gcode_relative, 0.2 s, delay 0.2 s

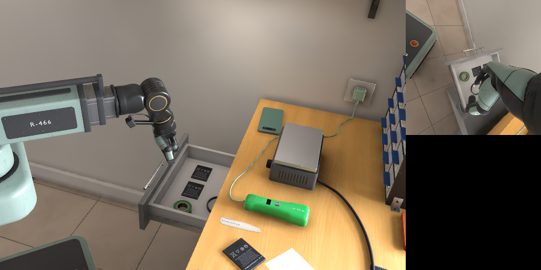R 515 -68 255, 13 -55 -83, 25 83 -51, 19, tips 17 24 106, 17 70 107, 6 44 74, -9 40 66. Camera 149 -921 1017, 39 72 -58, 89 -45 5

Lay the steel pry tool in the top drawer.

G91 G1 X0.8 Y-43.2 Z17.3 A5.7 B0.5 C-5.0 S18.3
